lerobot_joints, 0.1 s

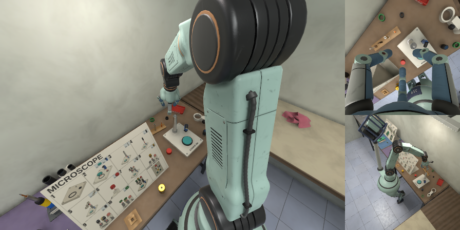R joints 26 9 113 3 40 134, 417 -205 1063, 19 -10 -98, -94 -31 -15, 52, tips 0 -34 146, 29 17 147, -29 17 146. Torso joints 290. Base. Camera 29 153 1543, 50 -49 -72, -70 -71 0
{"j1.pos": 25.9, "j2.pos": 8.7, "j3.pos": 112.6, "j4.pos": 3.4, "j5.pos": 40.3, "j6.pos": 134.3, "grip.pos": 36, "thumb_x.pos": 0.0, "thumb_y.pos": -34.0, "thumb_z.pos": 146.4, "index_x.pos": 29.5, "index_y.pos": 17.0, "index_z.pos": 146.5, "middle_x.pos": -29.1, "middle_y.pos": 17.0, "middle_z.pos": 146.4, "t1.pos": 290.0, "forward.pos": 0.0, "left.pos": 0.0, "turn_left.pos": 0.0}

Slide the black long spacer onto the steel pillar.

{"j1.pos": 23.6, "j2.pos": 3.0, "j3.pos": 116.2, "j4.pos": 3.5, "j5.pos": 36.2, "j6.pos": 129.5, "grip.pos": 37, "thumb_x.pos": 0.0, "thumb_y.pos": -33.5, "thumb_z.pos": 146.8, "index_x.pos": 29.3, "index_y.pos": 17.3, "index_z.pos": 146.2, "middle_x.pos": -28.9, "middle_y.pos": 17.7, "middle_z.pos": 146.7, "t1.pos": 290.0, "forward.pos": 0.0, "left.pos": -0.3, "turn_left.pos": 0.0}
